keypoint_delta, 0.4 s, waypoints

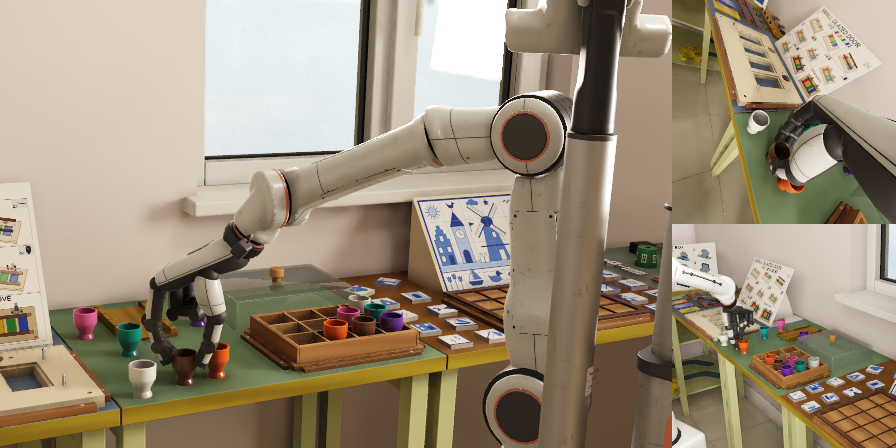R -212 552 1502, -3 100 1, -96 -3 27, 32, tips 21 37 177, 34 90 179, 9 91 178, -14 57 93, -30 55 85. Base. Camera 1382, 1 22 98, 100 -4 0

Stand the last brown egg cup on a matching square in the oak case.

R501483501483499505515500496t501515497i499493498m500495498r500500496l500501497 B500500500
